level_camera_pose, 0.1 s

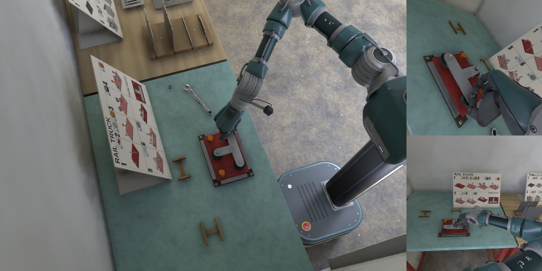R 91 1194 562, 0 100 1, -69 0 -73, 2, tips 18 34 106, 19 58 109, 6 44 63, -10 42 56, -22 42 51. Base. Camera 1245, 0 91 42, 100 0 0
R523799391500600501431500427002t500500500i500500500m500500500r500500500l500500500 B500500500

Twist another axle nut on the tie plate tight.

R523799391499600501413500450000t500507496i501491495l501499501
